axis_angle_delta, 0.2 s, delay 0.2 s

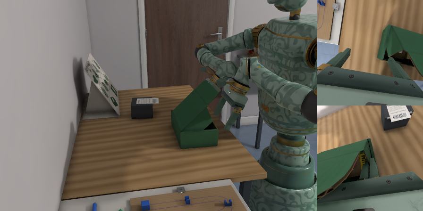R 450 -99 115, 71 -2 -71, -5 -100 -3, 2. L 429 182 152, 40 -4 -92, -2 -100 3, 110. Base. Camera 789 1070 595, -13 -92 -38, -99 15 -3

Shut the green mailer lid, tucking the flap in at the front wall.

right position: 0.0 0.0 0.0; rotation: 0.97 -0.22 0.09 0.2; gripper: 0.0
left position: 5.6 0.1 0.5; rotation: -0.64 0.43 -0.64 21.2
base: 0.0 0.0 0.0
